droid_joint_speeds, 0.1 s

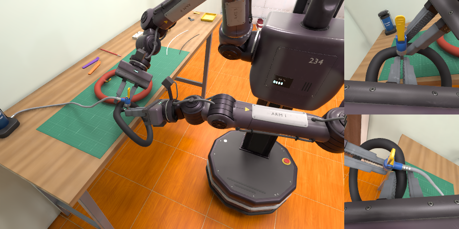R joints 152 -1 110 127 67 -9 -65, 451 -483 126, 82 -7 -56, 26 -84 48, 21. L joints 81 -19 -84 62 -16 -6 -125, 467 -441 111, 21 -95 -24, -91 -10 -40, 5. Torso joints 506. Camera 822 -107 564, -63 -33 -71, -44 90 -3

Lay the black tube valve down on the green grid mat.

[0.00, 0.00, 0.00, 0.00, 0.00, 0.00, 0.00, 1.00, 0.00, 0.00, 0.00, 0.00, 0.00, 0.00, 0.00, 1.00, 0.000]
